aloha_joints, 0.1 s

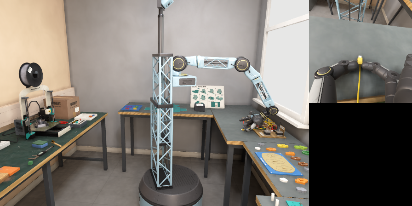R joints 25 85 6 64 0 76 -91, 612 -186 11, -62 36 -70, 39 91 12, 7, tips 0 -17 158, 30 125 157, 0 13 160, -30 124 157. Torso joints 739. Base. Camera -506 -1774 635, 19 96 -21, 98 -19 0
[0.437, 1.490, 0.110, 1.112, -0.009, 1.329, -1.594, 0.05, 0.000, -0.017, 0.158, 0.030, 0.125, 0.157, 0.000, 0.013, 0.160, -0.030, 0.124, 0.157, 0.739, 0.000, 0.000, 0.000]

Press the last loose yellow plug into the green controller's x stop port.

[0.438, 1.464, 0.111, 1.135, -0.009, 1.335, -1.591, 0.00, 0.000, -0.015, 0.157, 0.030, 0.121, 0.160, 0.000, 0.009, 0.157, -0.030, 0.119, 0.162, 0.739, 0.000, 0.000, 0.000]
